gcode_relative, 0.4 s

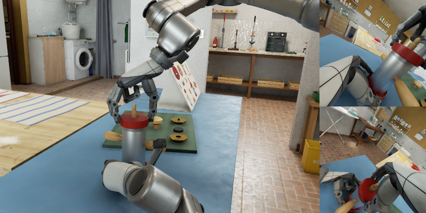R 591 -139 158, 0 0 -100, 96 28 0, 63, tips 12 9 134, 26 89 136, 7 88 135, -11 47 60. L 591 -122 26, -3 -92 -39, -100 1 4, 45, tips 12 -8 134, 16 -90 136, 7 -48 67, -11 -47 60. Base. Camera 395 511 381, 19 -94 -27, -98 -21 4

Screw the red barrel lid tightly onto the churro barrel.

T1 G91 G1 X-0.8 Y-0.7 Z-4.8 A-0.1 B0.4 C-27.3 S48.1
T2 G91 G1 X-0.1 Y-0.4 Z0.0 A0.0 B0.0 C0.0 S30.1
